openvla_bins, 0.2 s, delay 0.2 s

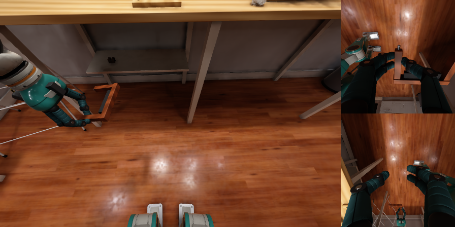R 343 -187 120, 5 52 85, 5 85 -52, 38, tips 0 -28 145, 12 27 147, -12 27 147. L -267 10 378, 21 53 82, 3 -84 54, 9, tips 0 14 145, 12 -13 146, -12 -13 146. Base. Head 0 57. Camera 1019, 0 -54 -84

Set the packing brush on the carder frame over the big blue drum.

99 101 124 127 109 95 77 128 128 128 128 128 128 128 128 128 128 128 128 128 128 128 0 128 128 128 128 128 128 128 128 128 128 128 128 128 128
